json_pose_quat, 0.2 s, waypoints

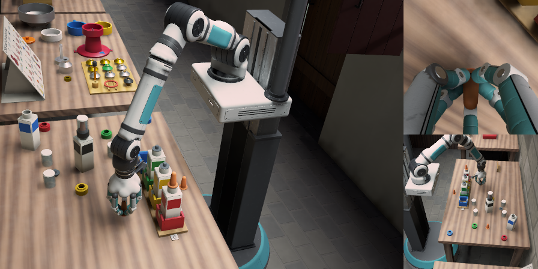R 515 327 56, 1 0 -100, 25 97 0, 16, tips 0 -15 146, 15 -5 146, 10 13 147, -10 13 147, -16 -5 146. Base. Camera 737 1358 1093, -34 -75 -56, -94 34 11
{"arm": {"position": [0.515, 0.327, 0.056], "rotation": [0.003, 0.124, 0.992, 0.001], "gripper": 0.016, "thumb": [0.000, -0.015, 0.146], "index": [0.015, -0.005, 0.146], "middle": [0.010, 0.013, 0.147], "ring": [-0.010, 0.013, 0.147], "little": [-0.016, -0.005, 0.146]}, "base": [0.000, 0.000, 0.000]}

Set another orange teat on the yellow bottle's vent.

{"arm": {"position": [0.503, 0.323, 0.108], "rotation": [0.001, 0.152, 0.988, 0.001], "gripper": 0.001, "thumb": [0.000, -0.012, 0.145], "index": [0.011, -0.004, 0.144], "middle": [0.006, 0.009, 0.144], "ring": [-0.006, 0.008, 0.144], "little": [-0.011, -0.004, 0.144]}}
